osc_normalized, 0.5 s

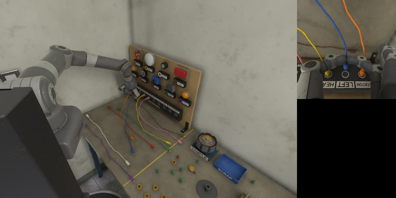R 698 -287 84, 16 -16 -97, 80 61 3, 0, tips 0 -13 158, 30 95 176, 0 10 160, -30 95 177. Base. Camera -367 -329 798, 82 -6 -58, -7 -100 0

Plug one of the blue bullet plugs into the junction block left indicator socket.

[0.033, -0.051, -0.002, 0.000, 0.000, 0.000, 1.00, 0.000, -0.024, 0.007, 0.000, 0.009, -0.005, 0.000, 0.037, 0.021, 0.000, 0.013, -0.007, 0.000, 0.000, 0.000]
